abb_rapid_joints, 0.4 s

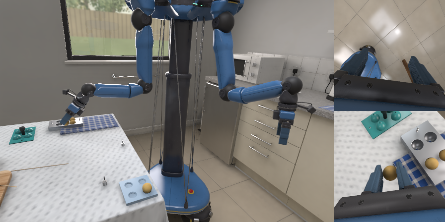R joints 53 -9 106 -19 -63 -148, 282 -595 94, 10 -63 -77, -99 -16 -1, 33. L joints 37 10 105 1 -111 -147, 420 468 156, 8 3 -100, 94 -35 6, 94. Torso joints 723. Base. Camera 1206 16 526, -94 -6 -34, -8 100 5
T_ROB_R: MoveAbsJ [53.2,-9.1,106.4,-19.2,-62.5,-148.5], vmax, fine, tool0;
T_ROB_R: g_MoveTo 32.9;
T_ROB_L: MoveAbsJ [37.2,10.5,104.8,1.1,-110.7,-146.9], vmax, fine, tool0;
T_ROB_L: g_MoveTo 94.0;
Set_torso [722.5];
Set_base [0.0,0.0,0.0];

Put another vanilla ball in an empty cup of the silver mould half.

T_ROB_R: MoveAbsJ [65.0,-2.1,98.3,-18.9,-61.6,-149.2], vmax, fine, tool0;
T_ROB_R: g_MoveTo 31.3;
Set_base [0.0,-0.1,0.0];
